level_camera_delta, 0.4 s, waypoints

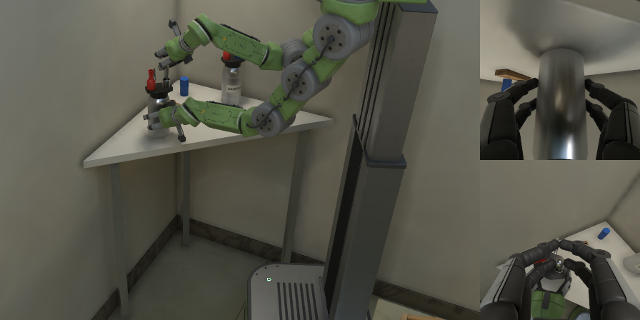R -196 844 1781, -51 67 54, 72 0 69, 0, tips 18 -8 144, 18 6 142, -18 13 146, -18 -16 146. L -214 1057 1765, -49 53 69, -82 0 -58, 67, tips 19 43 146, 18 -40 147, -18 -39 147, -18 43 147. Base. Camera 1942, 3 57 82, 100 -6 0

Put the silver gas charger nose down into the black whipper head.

R500522500500500501500t500501500i500498499m500488495r500512496 L499500500501500500486t499482498i499530493m499530493r499466492 B500500500
